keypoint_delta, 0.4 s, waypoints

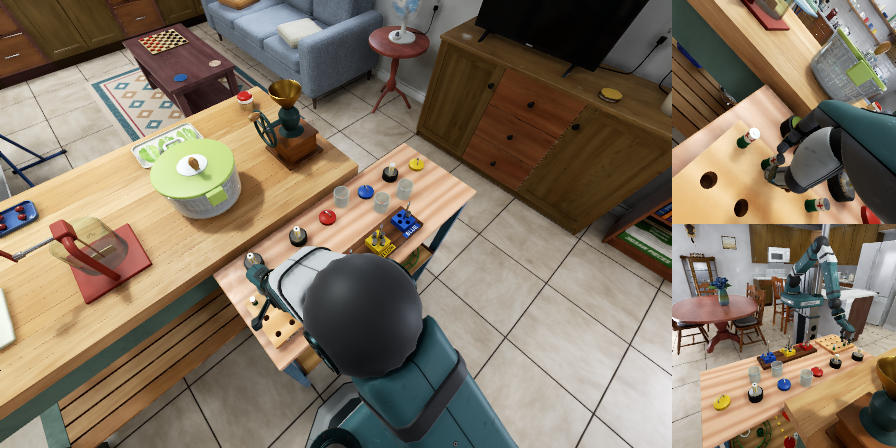R -192 754 277, 1 100 4, -71 -2 70, 12, tips 15 28 124, 15 66 126, 6 43 74. Base. Head 50 57. Camera 805, 0 84 54, 100 0 0

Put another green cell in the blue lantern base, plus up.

R500500500495499506505500496t500504501i500494500m500500500 B500500500
